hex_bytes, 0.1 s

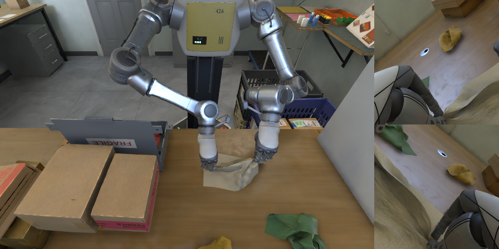R 86 663 446, 0 100 -1, 1 -1 -100, 0, tips 18 44 132, 18 60 133, 7 49 68, -11 46 61. L 255 586 431, 0 100 -1, 15 1 99, 0, tips 17 -43 133, 18 -58 134, 7 -49 68, -11 -47 60. Base. Camera 682, -1 69 72, 100 1 0

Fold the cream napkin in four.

7FC7FE7B8800800800FFF80180C7FD800800800800800800800800800800800800800800800FFF800800800800800800800800800800800800800800800
